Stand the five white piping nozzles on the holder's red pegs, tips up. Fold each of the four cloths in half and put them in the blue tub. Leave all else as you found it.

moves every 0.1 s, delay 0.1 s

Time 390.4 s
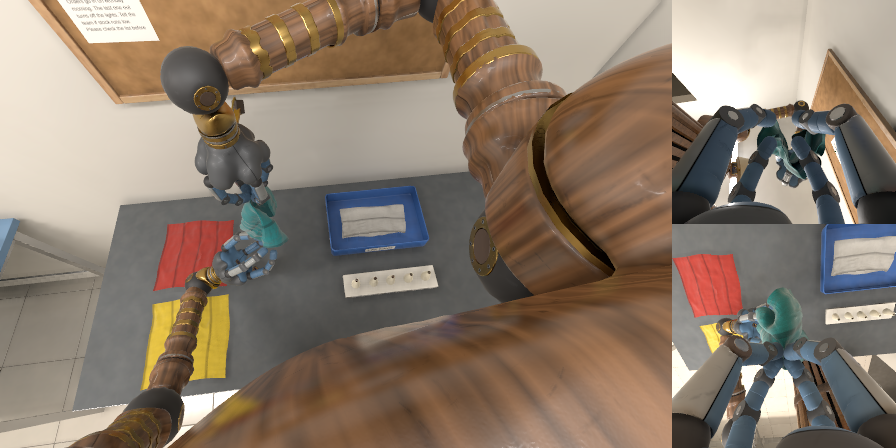C564 R454636336500600499571499430004t500487676i512500675m502511675r489497675e546560385 L451694327583450526512561578036t500528679i528500679m500472679r472500679e412668227 E472564

hold
hold
hold
hold
hold
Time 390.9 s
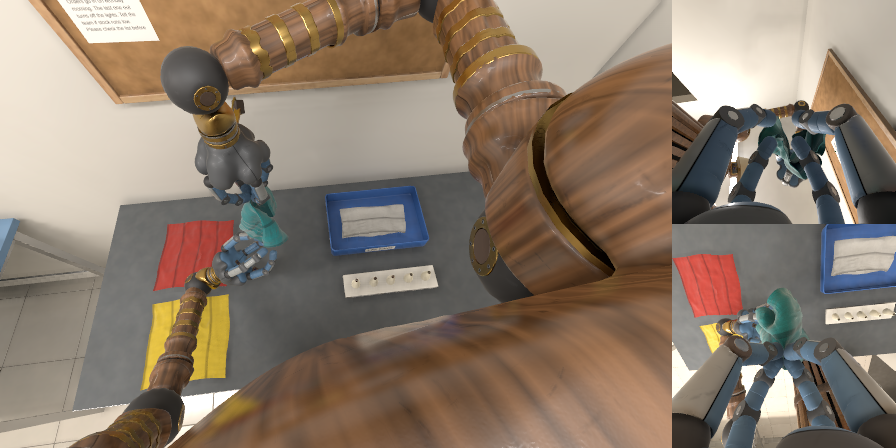C564 R454636336500600499571499430004t500487676i512500675m502511675r489497675e546560385 L451694327583450526512561578036t500528679i528500679m500472679r472500679e412668226 E472564

hold
hold
hold
hold
hold
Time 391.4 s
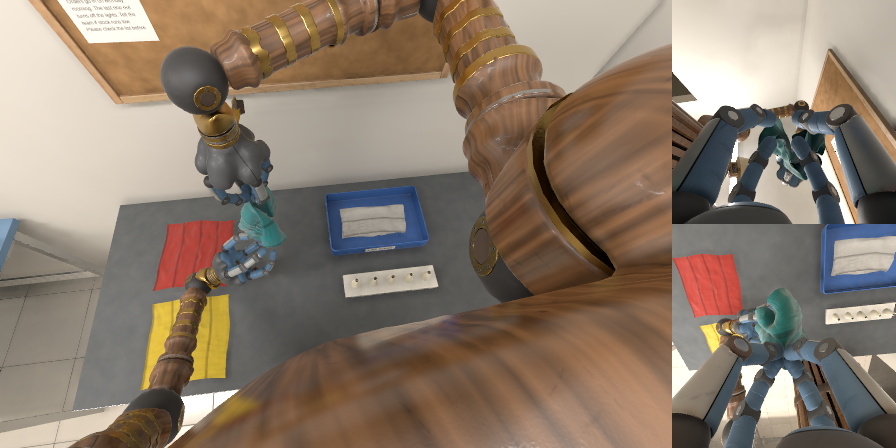C564 R454636336500600499571499430004t500487676i512500675m502511675r489497675e546560385 L451694327583450526512561578036t500528679i528500679m500472679r472500679e412668226 E472564

hold
hold
hold
hold
hold
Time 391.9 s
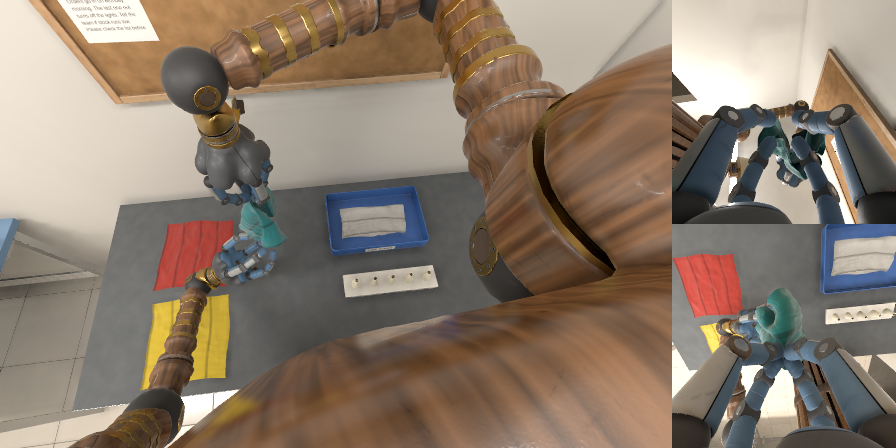C564 R454636336500600499571499430004t500487676i512500675m502511675r489497675e546560385 L451694327583450526512561578036t500528679i528500679m500472679r472500679e412668226 E472564

hold
hold
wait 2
L501497498
L502495498
L502492499
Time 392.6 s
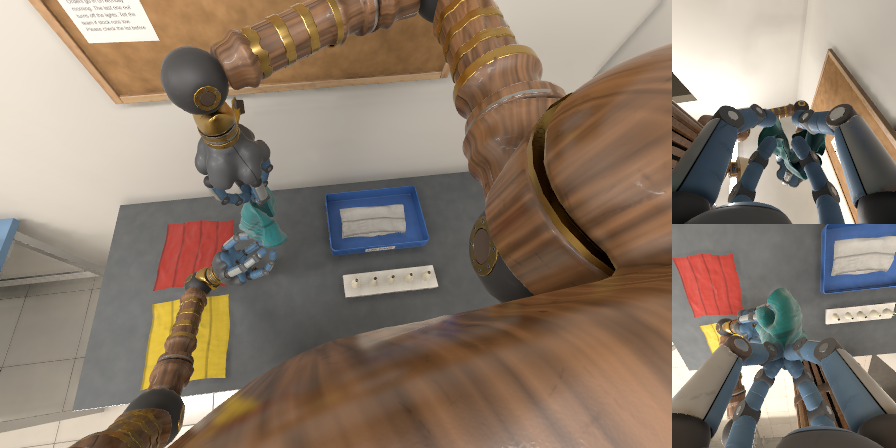C564 R454636336500600499571499430004t500487676i512500675m502511675r489497675e546560385 L451694327583450526512561578036t500528679i528500679m500472679r472500679e413668226 E472564

L503489499
L503487498
L503486498
L503486498e501500495
L503487499500500499500e500500495
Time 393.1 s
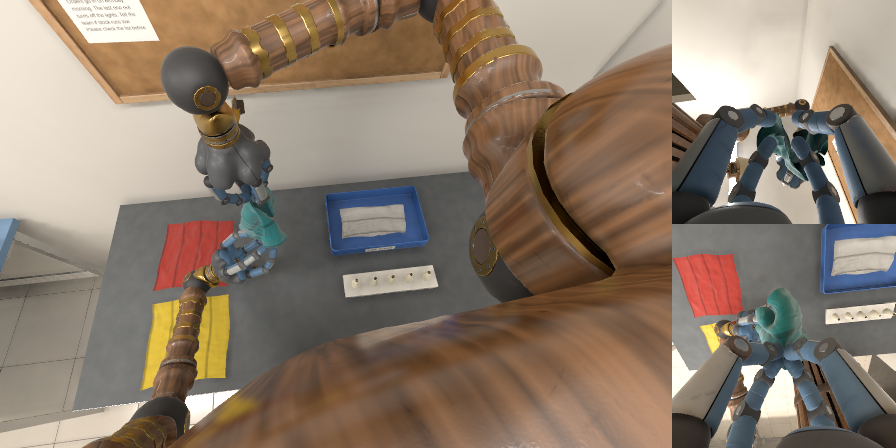C564 R454636336500600499571499430004t500487676i512500675m502511675r489497675e546560385 L452688327583450526512561578036t500528679i528500679m500472679r472500679e416669222 E472564

L502488498
L502488498
L502491498
L502494498
hold
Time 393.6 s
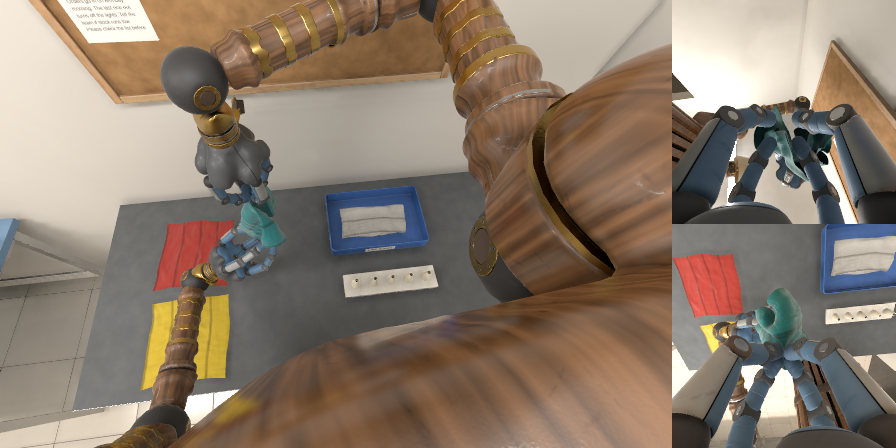C564 R454636336500600499571499430004t500487676i512500675m502511675r489497675e546560385 L453682327583450526513561578036t500528679i528500679m500472679r472500679e416669219 E472564

hold
hold
hold
Lt500495500i495500500m500505500r506500500
hold
Lt500495500i494500500m500505500r506500500
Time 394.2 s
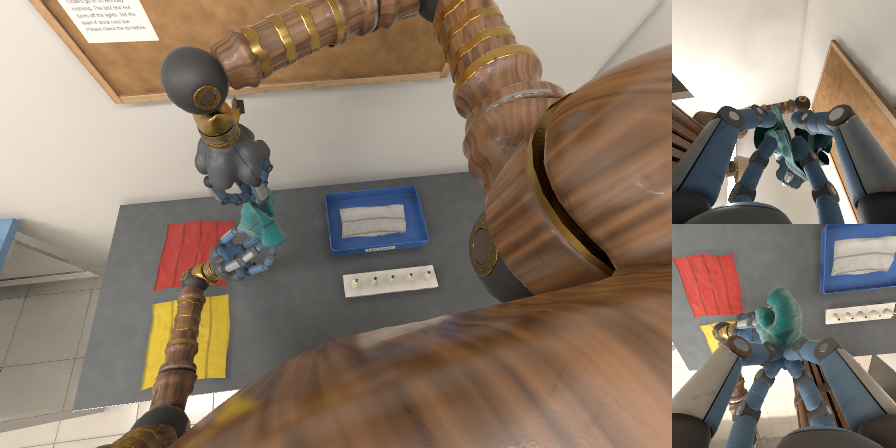C564 R454636336500600499571499430004t500487676i512500675m502511675r489497675e546560385 L453682327583450526513561578032t500525679i526500679m500474679r475500679e416669219 E472564

Lt500495500i494500500m500505500r506500500
Lt500495500i494500500m500505500r506500500
Lt500495500i494500500m500505500r506500500
Lt500495500i494500499m500506500r507500499
Lt500495500i494500499m500506500r507500499
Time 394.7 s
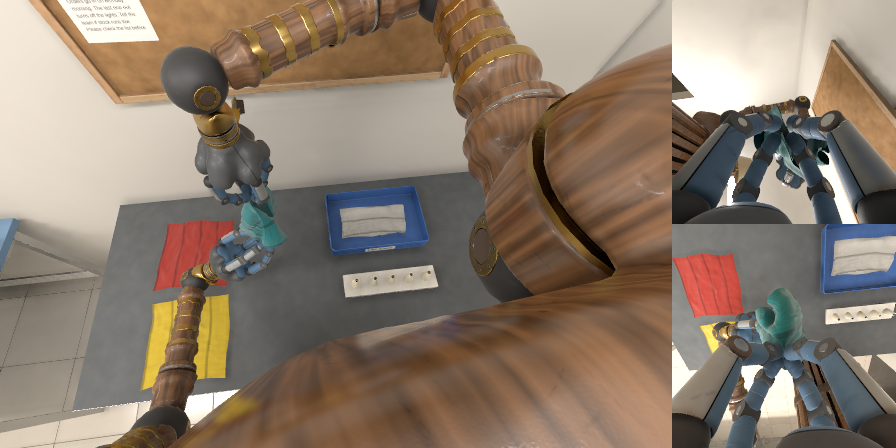C564 R454636336500600499571499430004t500487676i512500675m502511675r489497675e546560385 L453682327583450526513561578017t500518679i517500680m500481679r483500680e416669219 E472564

Lt500495500i494500500m500506500r506500500
Lt500495500i495500500m500506500r506500500
Lt500495500i494500500m499507499r506499499
Lt500494499i493500499m499509498r509499500
Lt500492499i491500501m499510500r510499500
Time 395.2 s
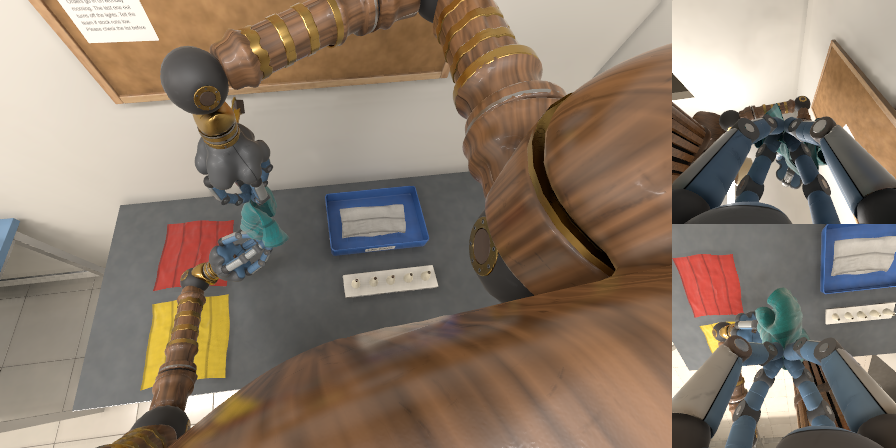C564 R454636336500600499571499430004t500487676i512500675m502511675r489497675e546560385 L453682327583450526513561578007t500512680i512500681m501486681r488501681e416669219 E472564

Lt500491498i490500499m499505497
Lt500489498r506499495
Lt500489496i486501494m498518493r516499493
Lt500483490i474501486m498532487r528500485
Lt500476483i463502477m499543477r540500476
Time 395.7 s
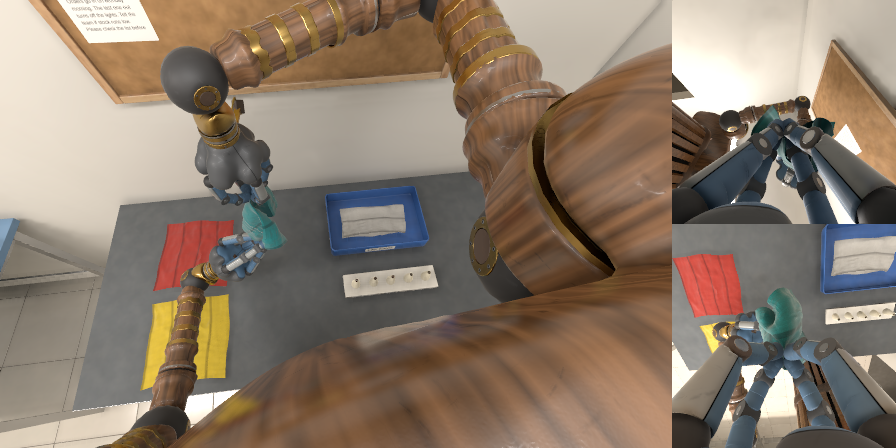C564 R454636336500600499571499430004t500487676i512500675m502511675r489497675e546560385 L453682327583450526513561578003t500508682i509498683m501486685r488500684e416669219 E472564

Lt500474482i460502474m498545472r543499473
Lt500474482
Lr542498473
hold
hold
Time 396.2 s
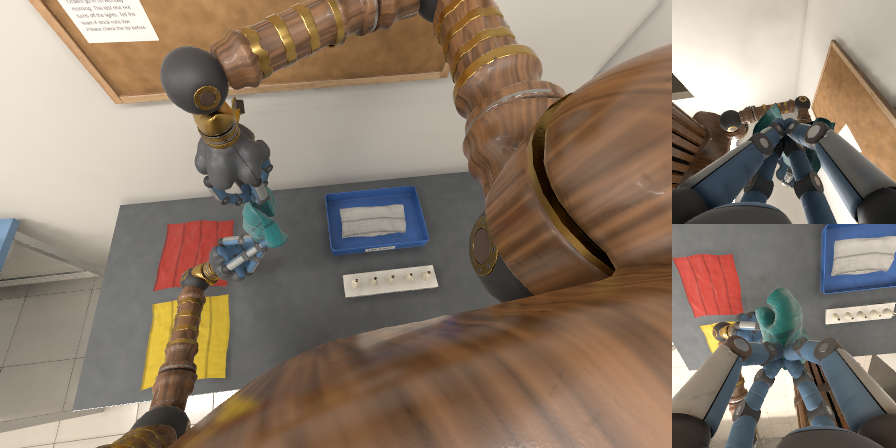C564 R454636336500600499571499430004t500487676i512500675m502511675r489497675e546560385 L453682327583450526513561578002t500510682i509500683m502489684r490502684e416669219 E472564

hold
hold
L500498499500500501500
R502500499500501500500 L498497499500500502500
R502500499500503501500 L497496498499500504500
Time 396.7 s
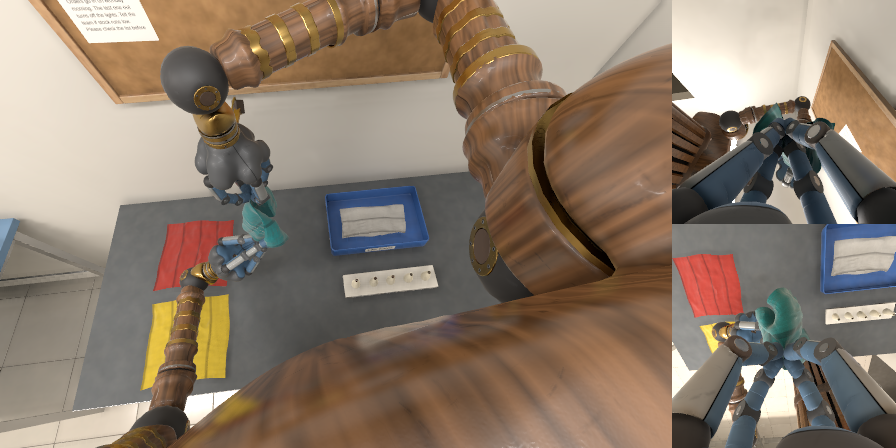C564 R454636336500600499571499430004t500487676i512500675m502511675r489497675e546560385 L452681327583450526512561578002t500510682i509500683m502489684r490502684e416669218 E472564

R502500499499505501500 L495496498499500505500
R503500499499506501500 L493494499499500507500
R504500499499507501500 L492493499498501508500
R505500499499509502500 L490492499498501509500
R505501500498510502500 L490491499498500511500
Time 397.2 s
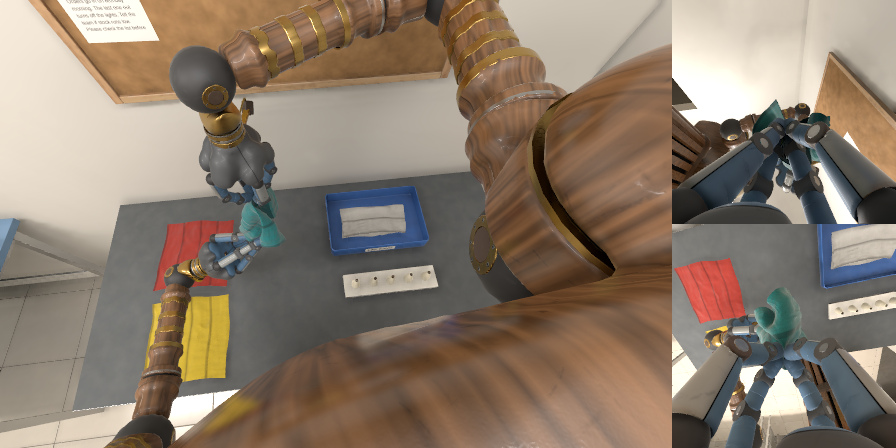C564 R456637336498600498563499422004t500487676i512500675m502511675r489497675e549562385 L449679327589461526506564577002t500510682i509500683m502489684r490502684e411668215 E472564

R505502500498511502500 L488489499498500513500e475491491
R506502499498512502500 L487488499497501513500e471489492
R506502499498512502500e513504499 L488488499497501514500e472488494
R505502499498511502500 L488488500497500514500e473487494
R505502499498511502500 L489488500497500514500
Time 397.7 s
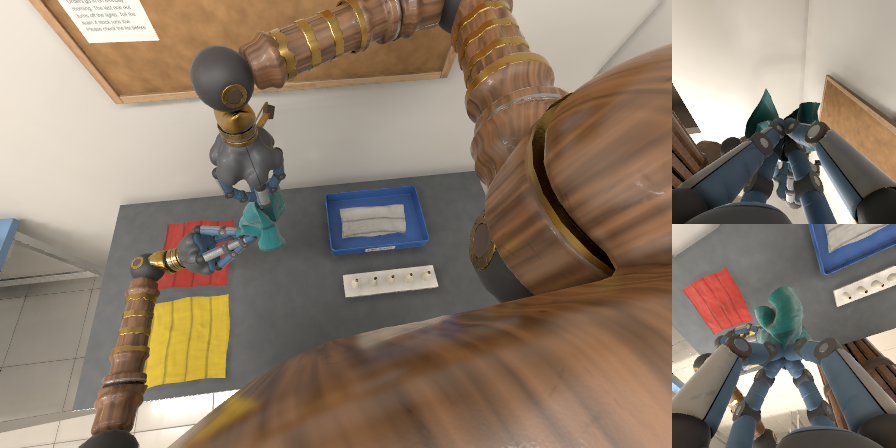C564 R458638336494600495545498411004t500487676i511500675m502511675r489497675e556565385 L442675328596486526490567573002t500510682i509500683m502489684r490502684e397663210 E472564

R506502499498511502500 L490489500497501515500
R506502500498511502500 L491489500497501515500
R505503500498511502500 L491488501497501514500
R505503499498510502500 L491488501498500514500
R505503499498510502500 L491488501498500514500e471481503
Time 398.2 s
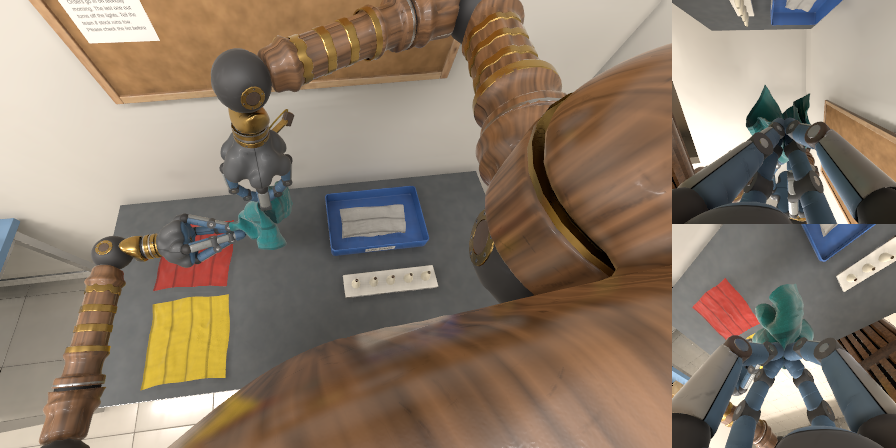C564 R460640336489599493525496403004t500487676i511501675m502511675r489497675e563569384 L436670329596514524473566570002t500510682i509500683m502489684r490502684e383655208 E472564

R505503499498510502500 L492488501497500514500
R505503500498510502500 L493489500497501514500
R505504500498509501500 L493489501497501514500
R505504500498509501500 L493489501497501515500
R504504499499510502500 L494489501497501515500
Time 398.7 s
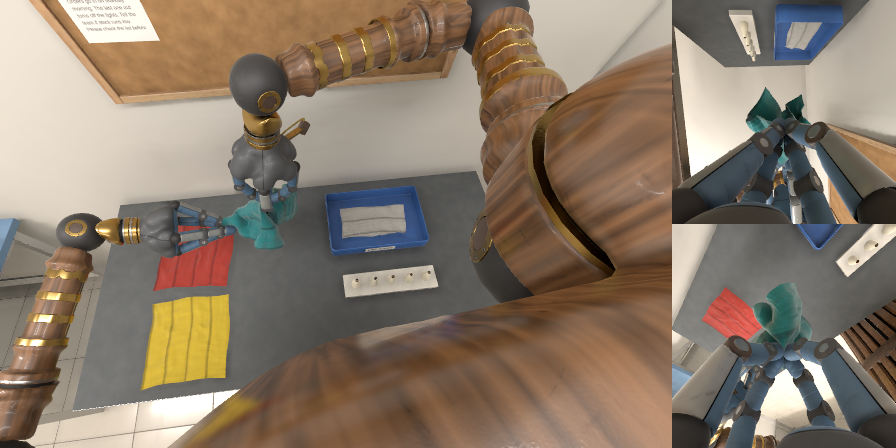C564 R462642336484598491508492401004t500487676i511501675m502511675r489497675e569573383 L431665329589541522456560567002t500510682i509500683m502489684r490502684e368643209 E472564

R504504499499510502500e510506497 L495488501498501514500t500473483e474474514
R505504499498509502500e511505497 L496488501498501514500
R505504500498509502500e511508496 L497489501497500514500
R504504499498509502500 L498490501497500514500
R504504499498509502500 L499490501497501515500
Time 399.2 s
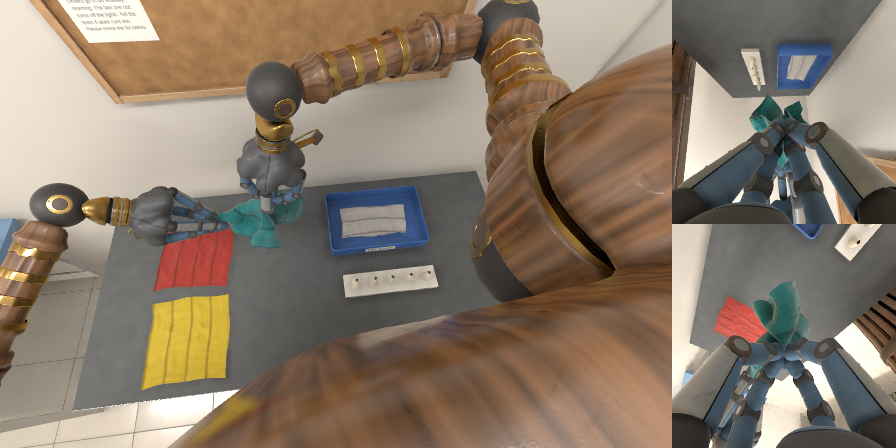C564 R464644337479597491490489401004t500487676i511500675m502511675r489497675e575577381 L428660330575564518442550565002t500510682i509500683m502489684r490502684e354629216 E472564

R504504499498510502500 L499490501497501515500
R504504499499510501500 L500489502497501514500
R504504499499509501500 L500489502497501514500
R504505499498509502500 L500490501497501515500
R504505499498510502500 L500491500497501515500
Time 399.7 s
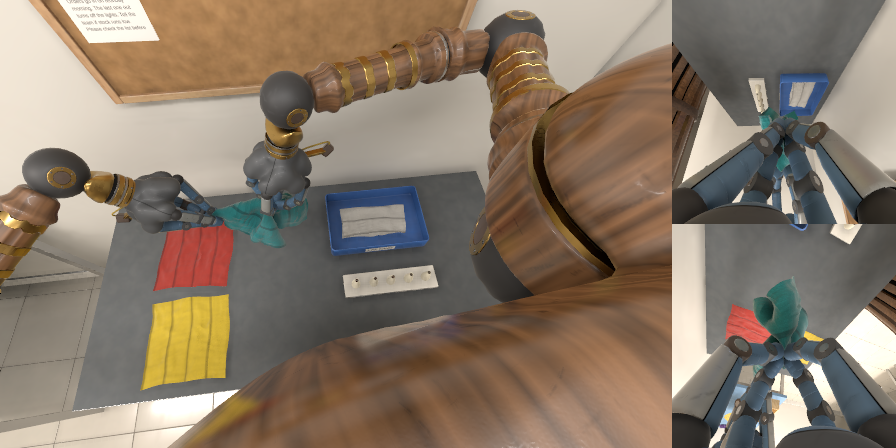C564 R465647337475597492473485405004t500487676i511500675m502511675r489497675e580582378 L426655331554583512431536563002t500510682i509500683m502489684r490502684e345614228 E472564

R505505499498510502500 L500491501497501515500e490468532
R504505499499509502500 L501490501497501514500e493467534
R504505499499509501500 L501490501497501514500
R503505499498510501500 L501491501497501514500
R503505499498510502500 L501491500497501514500
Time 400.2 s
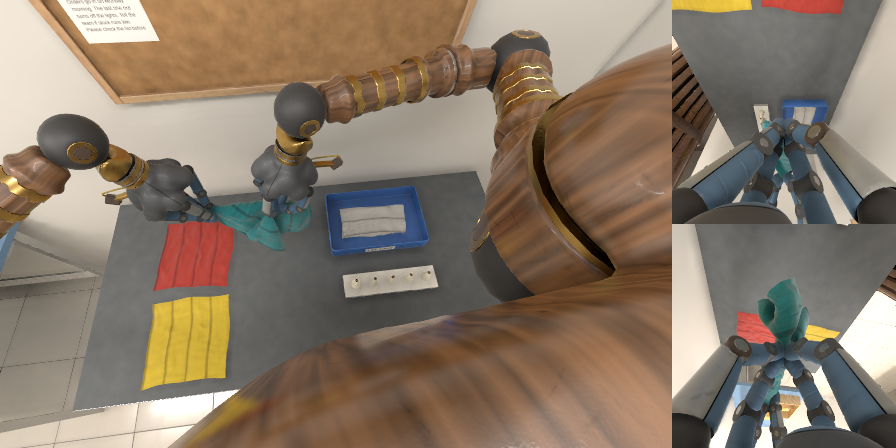C564 R467650337471595494456481412004t500487675i511500675m502511675r489497675e585588375 L425651332530595506425519563002t500510682i509500683m502489684r490502684e340598245 E472564

R503505499499508502500 L501492500498501513500
R503504499499507501500 L501493500498501512500
R502503498499506501500 L502494499498501511500
R502503498499506501500 L501495499498501509500
R502503499499505501500 L501496499498501507500
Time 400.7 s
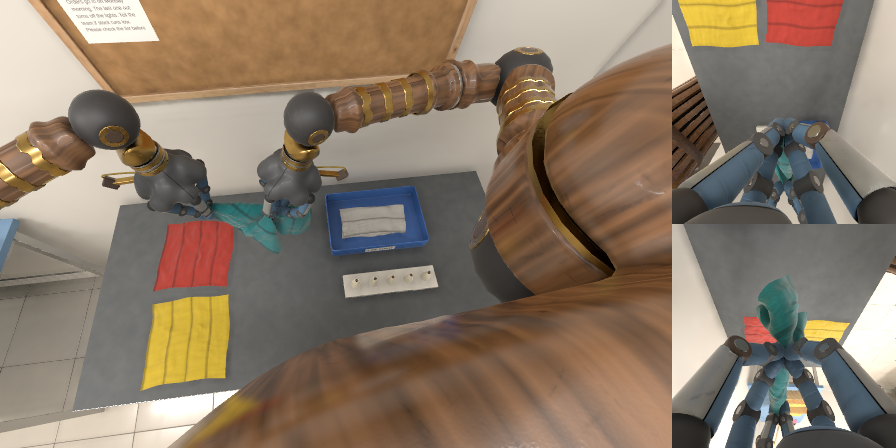C564 R468653337467594496445478420004t500487675i511500675m502511675r489497675e589594372 L425648332508600502423505564002t500510682i509500683m502489684r490502684e341585261 E472564

R501502499500503501500 L501496499499500505500
R500501499500502500500 L501497499499500504500
R500500498500502500500 L500498499499500503500
hold
hold
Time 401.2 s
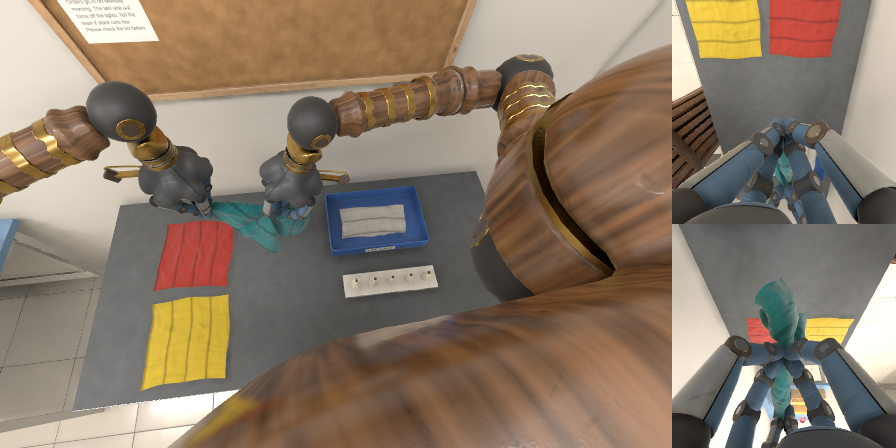C564 R468654337466594497441476423004t500487675i511501675m502511675r489497675e590596370 L424646333500600500423500564002t500510682i509500683m502489684r490502684e344580268 E472564

hold
hold
hold
R500500498
hold
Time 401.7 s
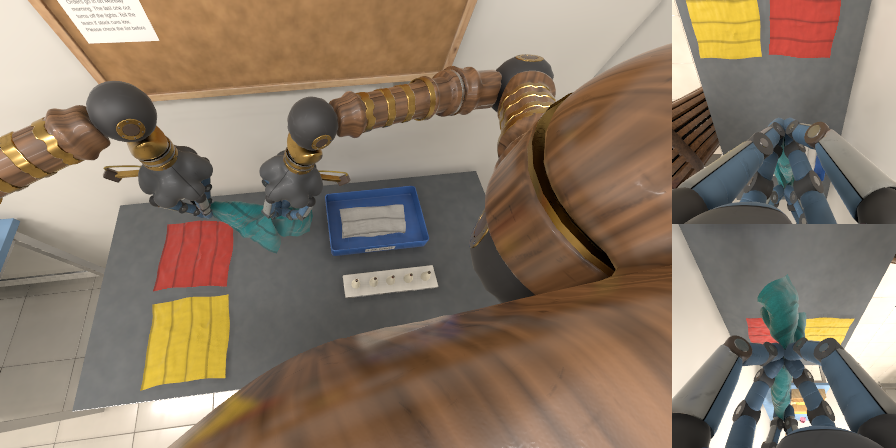C564 R468654337466594497441476423004t500487675i511501675m502511675r489497675e590597370 L424646333500600500423500564002t500510682i509500683m502489684r490502684e344580268 E472564

R500499498
hold
hold
hold
hold
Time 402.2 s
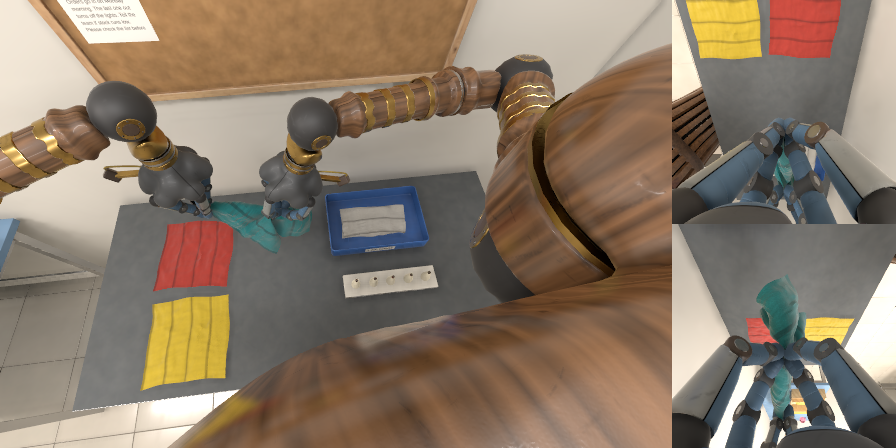C564 R468654336466594497441476423004t500487675i511501675m502511675r489497675e590597370 L424646333500600500423500564002t500510682i509500683m502489684r490502684e344580268 E472564

hold
hold
hold
hold
hold
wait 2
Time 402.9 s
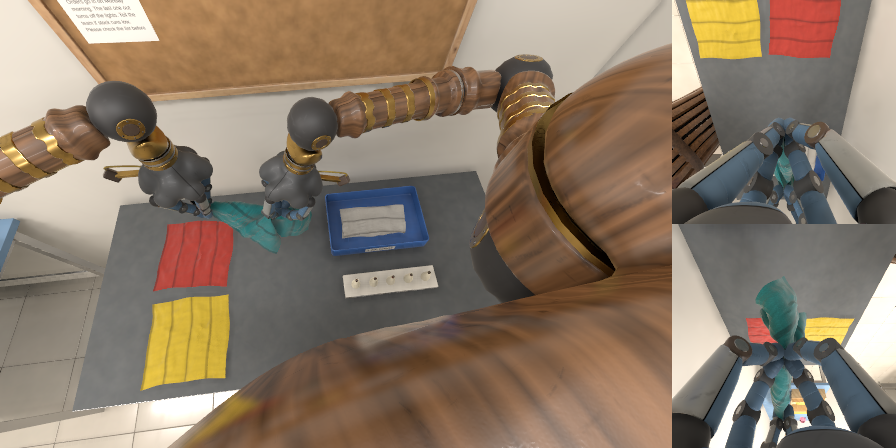C564 R468654336466594497441476423004t500487675i511501675m502511675r489497675e590597370 L424646333500600500423500564002t500510682i509500683m502489684r490502684e344580268 E472564

hold
hold
R500501499500500501500
R499504499500500502500t500513492
R498507498499500504500t500506496i488499492m498488492r512503492
R497509498499500506500t500493501i505499500m498505500r495503500
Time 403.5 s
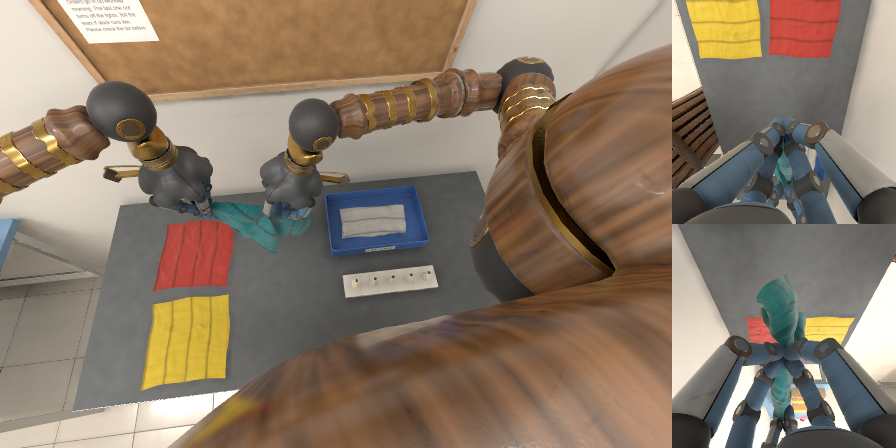C564 R468655337465594497441475423004t500487675i511501675m502511675r489497675e591598369 L424646333500600500423500564002t500510682i509500683m502489684r490502684e344580268 E472564

R497512499499500508500t500484503i517500503m498517503r483503503
R496513499500500509500t500483503i519500504m498519504r481503504
R496514498500501509500i515500504
R496514498499501509500t500496501i506500502m499507502r494500502
R496514498499500508500m500502500
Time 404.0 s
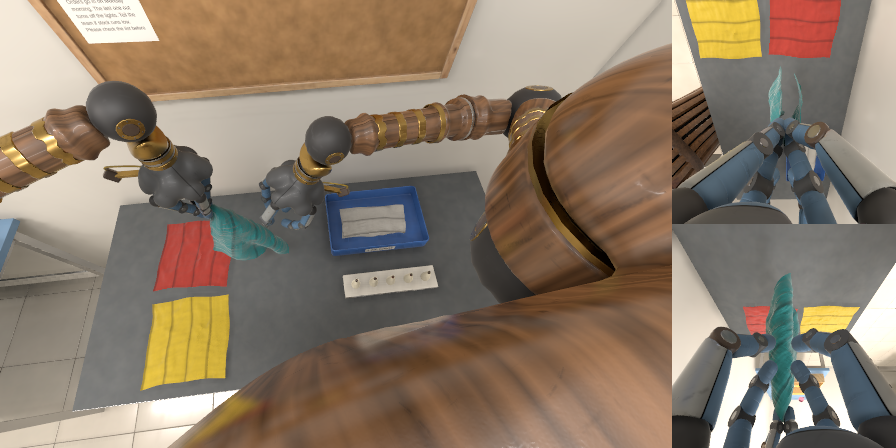C564 R465661336452588496445466424038t500470678i529500679m500528678r472500678e600607361 L424646333500600500423500564002t500510682i509500683m502489684r490502684e344580268 E472564

R497514498499500509500t500501500
R500515499499500510500
R505516500499500511500
R508517499499500512500
R508518499499500512500
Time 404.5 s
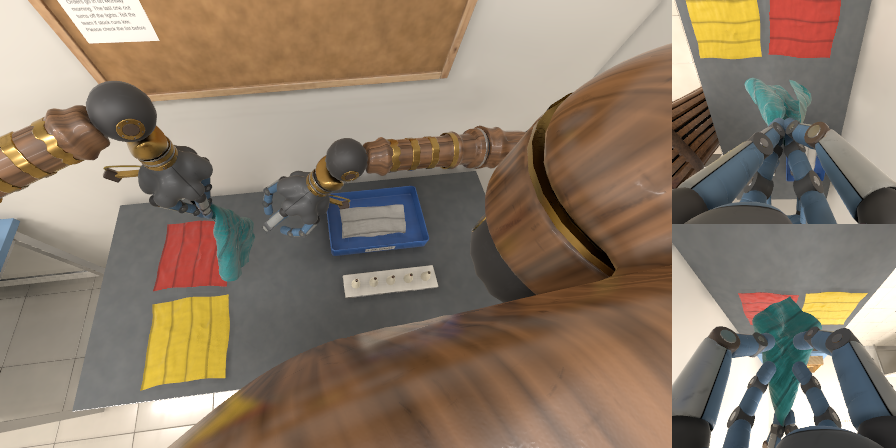C564 R464670336438578494452455425040t500470679i530500679m500530678r470500679e612616347 L424646333500600500423500564002t500510682i509500683m502489684r490502684e344580268 E472564

R507518499499500512500
R506518499499500511500
R506518500499500511500
R506517499499500512500
R506517499498500512500
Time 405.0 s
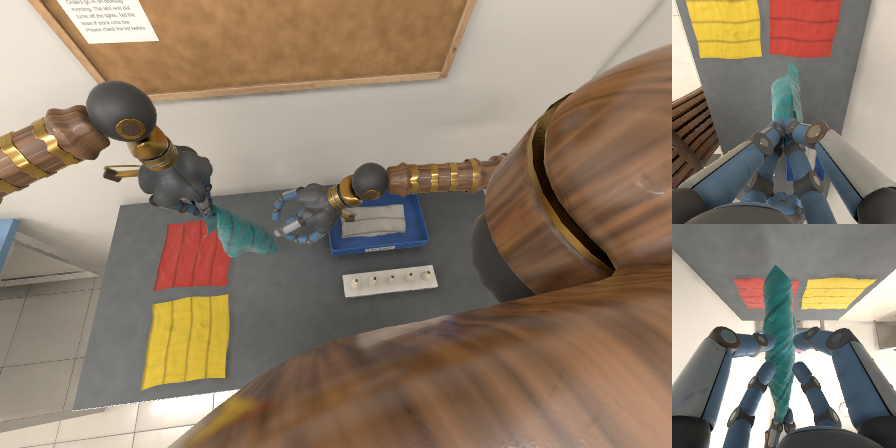C564 R466679337422562493463445425040t500470679i530500679m500530678r470500679e623617334 L424646333500600500423500564002t500510682i509500683m502489684r490502684e343580268 E472564

R507518499498500511500
R507518499499500511500
R506517500499501511500
R505515503500501510500e482481531
R504512501500500509500e486494518
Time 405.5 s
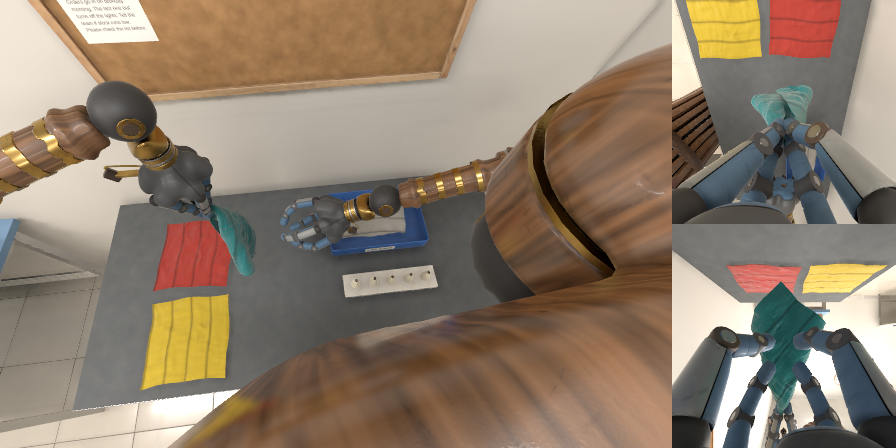C564 R469688337410543492476436427040t500470679i530500679m500530678r470500679e623606343 L424646333500600500423500564002t500510682i509500683m502489684r490502684e343580268 E472564

R503509497499499507500e493505504
R503508496499500505500e497510497
R502505497500500504500e499508496
R501503498e498506497
R500502499500500501500e498503500
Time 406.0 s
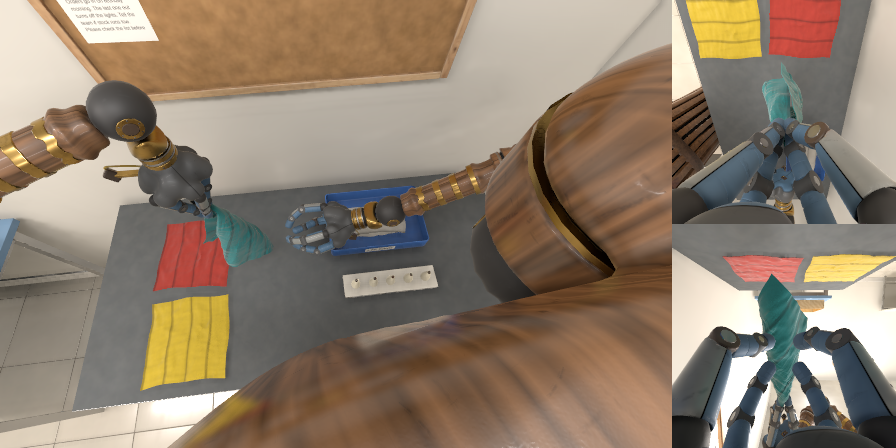C564 R471693337406532491484433428040t500470679i530500679m500530678r470500679e620607345 L424646333500600500423500564002t500510682i509500683m502489684r490502684e343580268 E472564

Re498501502
hold
hold
hold
hold
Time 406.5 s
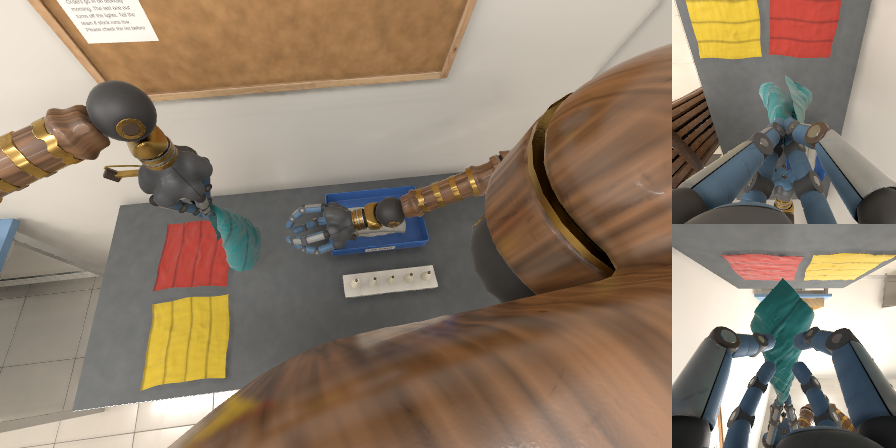C564 R471694337405531491485433428040t500470679i530500679m500530678r470500679e620608344 L424646333500600500423500564002t500510682i509500683m502489684r490502684e343580268 E472564

hold
hold
hold
hold
hold
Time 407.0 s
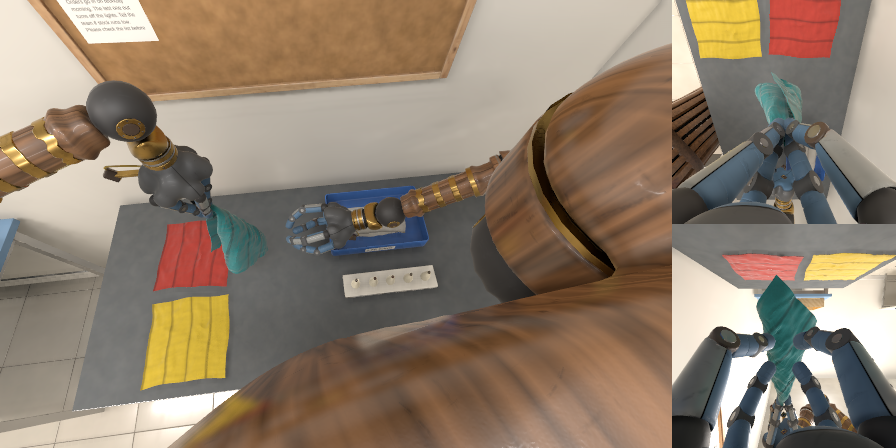C564 R471694337405531491485433428040t500470679i530500679m500530678r470500679e620608344 L424646333500600500423500564002t500510682i509500683m502489684r490502684e343580268 E472564

hold
hold
hold
hold
hold
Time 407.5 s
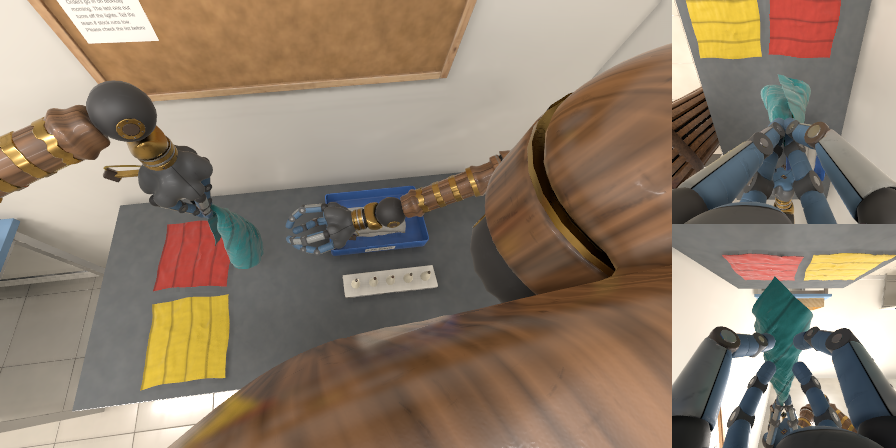C564 R471694337405531491485433428040t500470679i530500679m500530678r470500679e620608344 L424646333500600500423500564002t500510682i509500683m502489684r490502684e343580268 E472564

hold
hold
hold
hold
hold
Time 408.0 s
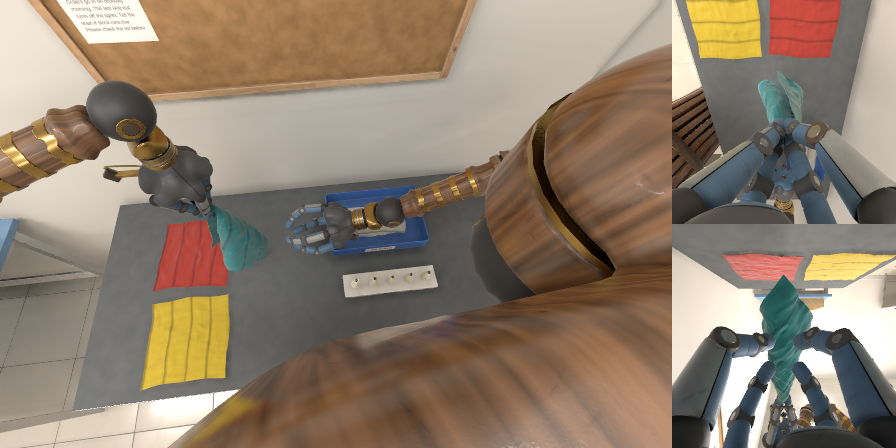C564 R471694337405531491485433428040t500470679i530500679m500530678r470500679e620608344 L424646333500600500423500564002t500510682i509500683m502489684r490502684e343580268 E472564

hold
hold
hold
hold
hold
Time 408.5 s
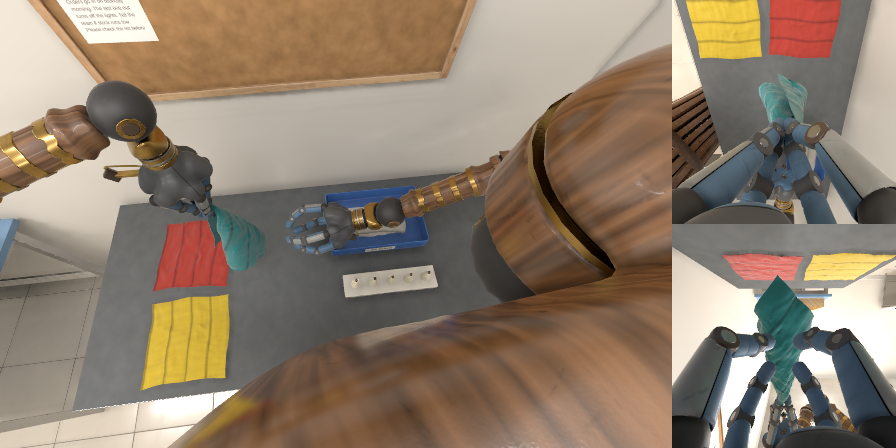C564 R471694337405531491485433428040t500470679i530500679m500530678r470500679e620608344 L424646333500600500423500564002t500510682i509500683m502489684r490502684e343580268 E472564

hold
hold
hold
hold
hold
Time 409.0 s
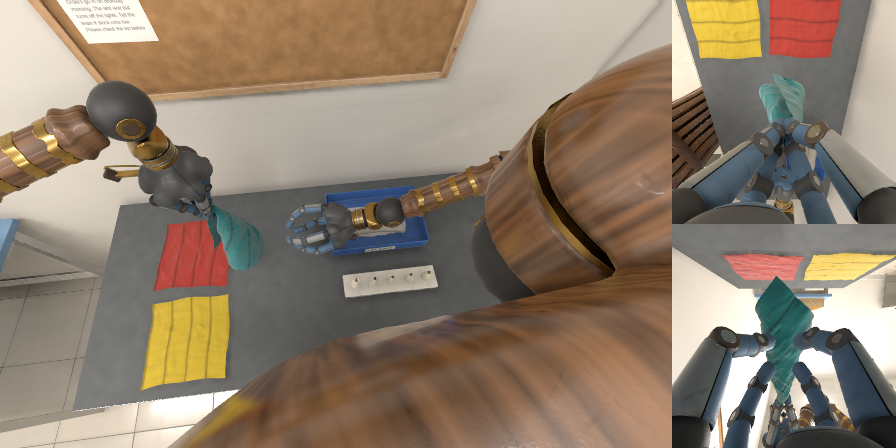C564 R471694337405531491485433428040t500470679i530500679m500530678r470500679e620608344 L424646333500600500423500564002t500510682i509500683m502489684r490502684e343580268 E472564

hold
hold
hold
hold
hold
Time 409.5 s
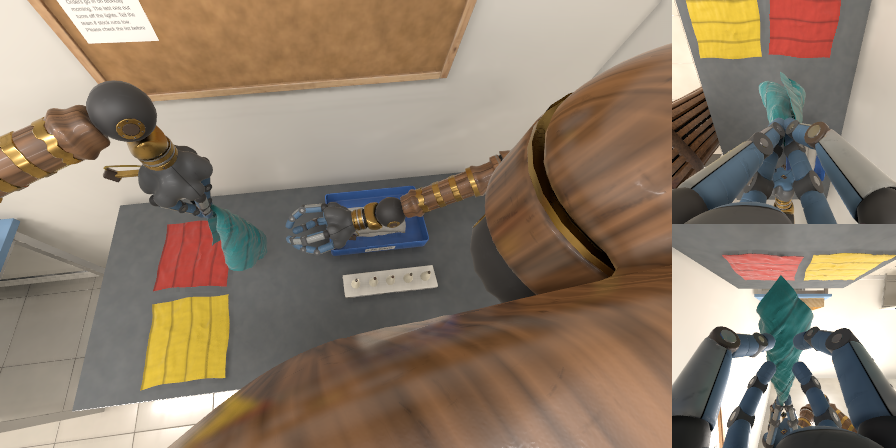C564 R471694337405531491485433428040t500470679i530500679m500530678r470500679e620608344 L424646333500600500423500564002t500510682i509500683m502489684r490502684e343580268 E472564

hold
hold
hold
hold
hold
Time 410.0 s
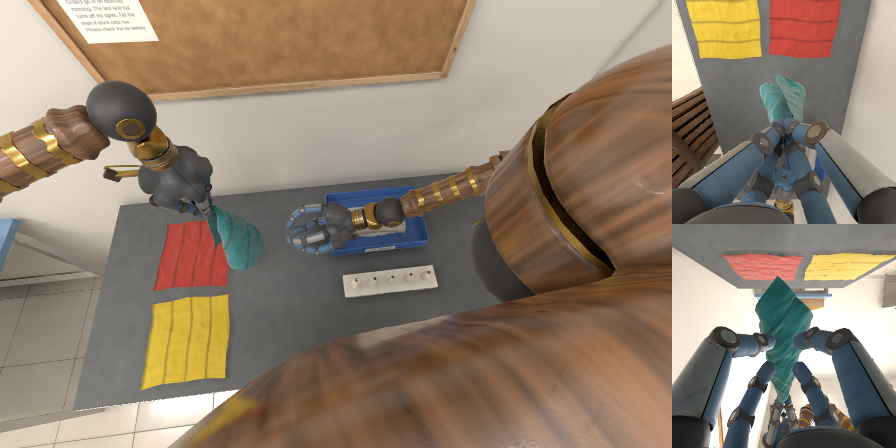C564 R471694337405531491485433428040t500470679i530500679m500530678r470500679e620608344 L424646333500600500423500564002t500510682i509500683m502489684r490502684e343580268 E472564

hold
hold
hold
hold
hold
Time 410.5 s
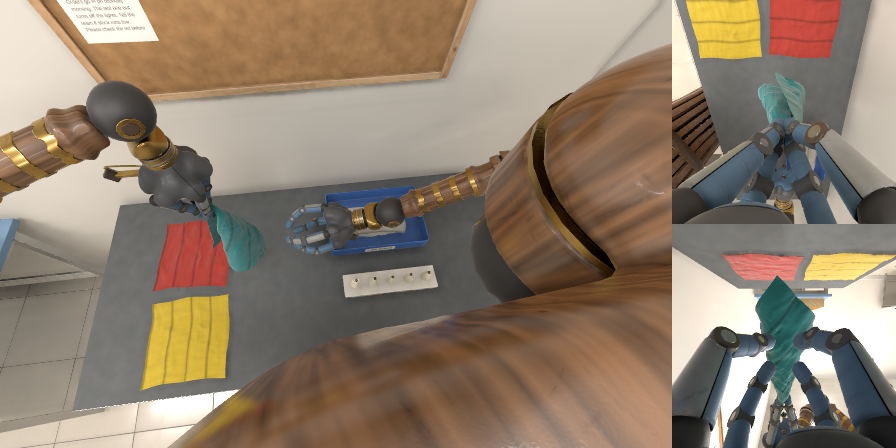C564 R471694337405531491485433428040t500470679i530500679m500530678r470500679e620608344 L424646333500600500423500564002t500510682i509500683m502489684r490502684e343580268 E472564

hold
hold
hold
hold
hold
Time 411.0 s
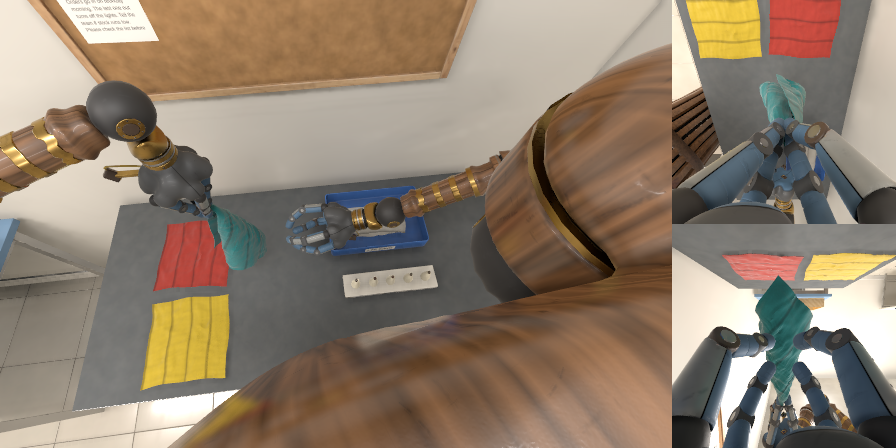C564 R471694337405531491485433428040t500470679i530500679m500530678r470500679e620608344 L424646333500600500423500564002t500510682i509500683m502489684r490502684e343580268 E472564

hold
hold
hold
hold
hold
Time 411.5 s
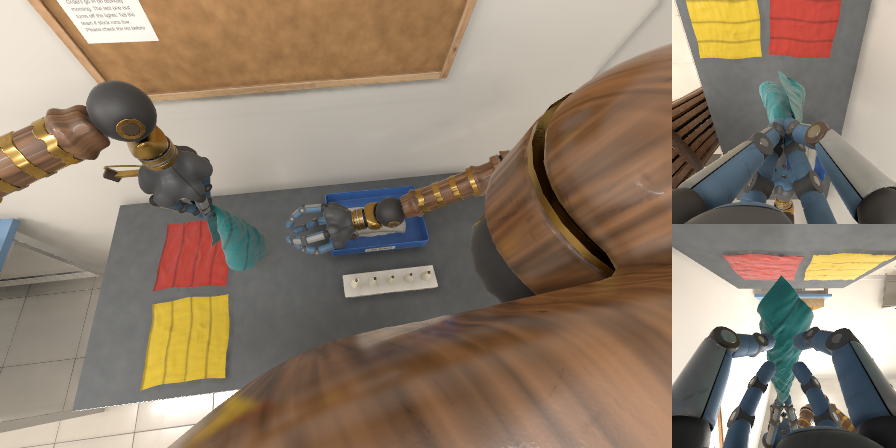C564 R471694337405531491485433428040t500470679i530500679m500530678r470500679e620608344 L424646333500600500423500564002t500510682i509500683m502489684r490502684e343580268 E472564

hold
hold
hold
hold
hold
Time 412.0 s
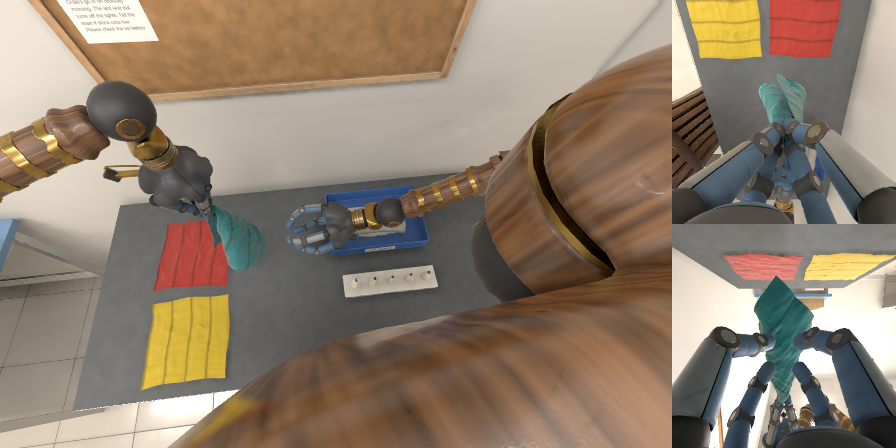C564 R471694337405531491485433428040t500470679i530500679m500530678r470500679e620608344 L424646333500600500423500564002t500510682i509500683m502489684r490502684e343580268 E472564

hold
hold
hold
hold
hold
